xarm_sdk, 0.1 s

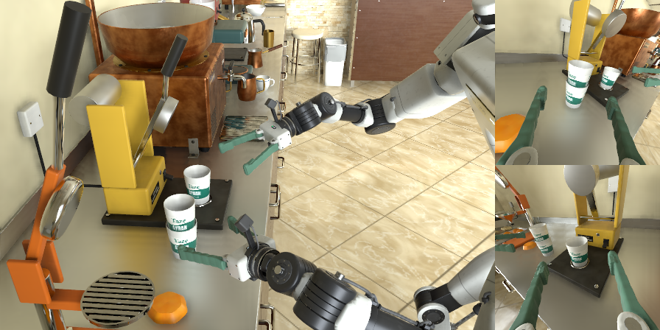R 736 -120 1006, 78 57 -26, 60 -80 2, 124. L 755 215 992, 73 -65 -21, -66 -75 2, 124. Camera 588 1013 1643, 9 -86 -50, -100 -9 -1
right.set_servo_cartesian([736.0, -119.8, 1005.7, 176.3, -75.0, 40.3])
right.set_gripper_position(847)
left.set_servo_cartesian([754.5, 214.7, 992.1, 174.9, -77.7, -36.2])
left.set_gripper_position(848)

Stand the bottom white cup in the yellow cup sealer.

right.set_servo_cartesian([736.2, -120.7, 1005.8, 176.4, -75.0, 40.1])
left.set_servo_cartesian([743.9, 224.4, 1002.1, 174.3, -77.8, -35.9])
